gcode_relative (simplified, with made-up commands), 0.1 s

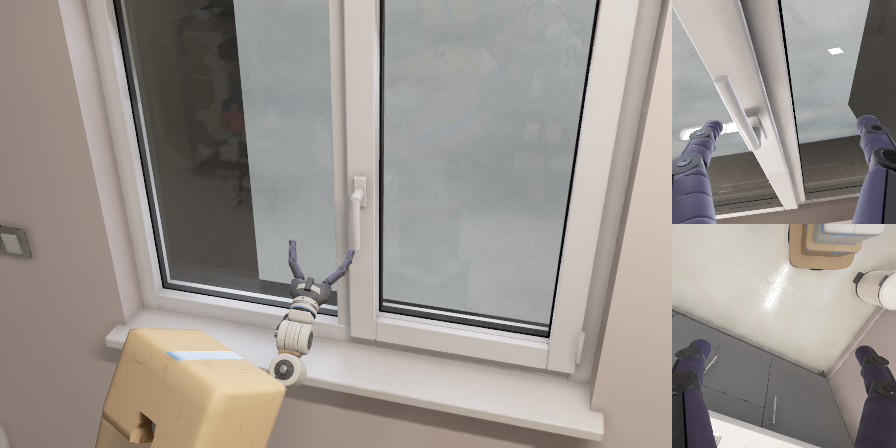R 358 -280 1361, 0 0 -100, 0 100 0, 126, tips 0 -74 146, 0 74 147. L 284 756 1447, 37 86 36, -93 35 10, 122, tips 0 74 146, 0 -65 150. Camera 143 -685 2342, 10 86 -50, 99 -13 -3

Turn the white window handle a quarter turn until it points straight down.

T1 G91 G1 X-0.4 Y0.7 Z0.1
T2 G91 G1 X-0.7 Y0.2 Z0.0 A0.0 B0.0 C0.0 S126.1
